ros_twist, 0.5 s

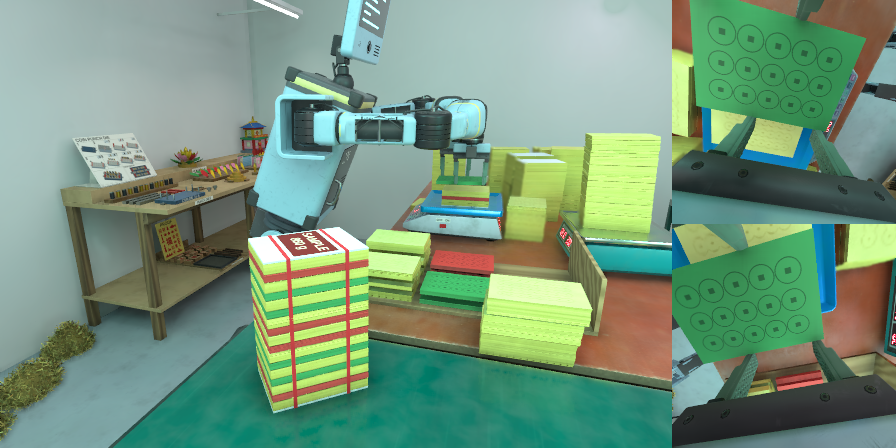R 510 1 216, 0 -4 -100, 99 -10 1, 76. L 468 132 217, 0 3 -100, -99 10 0, 76. Base. Camera 390 -1433 464, -22 94 -27, 97 22 -2

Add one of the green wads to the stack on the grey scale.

right_twist: {linear: {x: 0.028, y: 0.104, z: -0.011}, angular: {x: 0.00, y: 0.00, z: 0.00}}
right_gripper: {position: 0.076}
left_twist: {linear: {x: 0.030, y: 0.105, z: -0.012}, angular: {x: 0.00, y: 0.00, z: 0.00}}
left_gripper: {position: 0.076}
cmd_vel: {linear: {x: 0.000, y: 0.001}, angular: {z: 0.001}}
